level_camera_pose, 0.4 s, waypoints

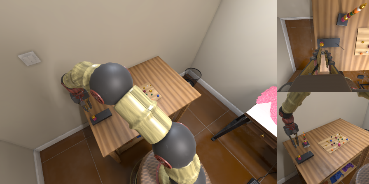R -339 761 415, 1 100 0, 84 0 54, 13. Base. Camera 977, 0 81 58, 100 -1 0
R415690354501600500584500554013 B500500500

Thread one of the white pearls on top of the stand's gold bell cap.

R414692353500600500584500554004
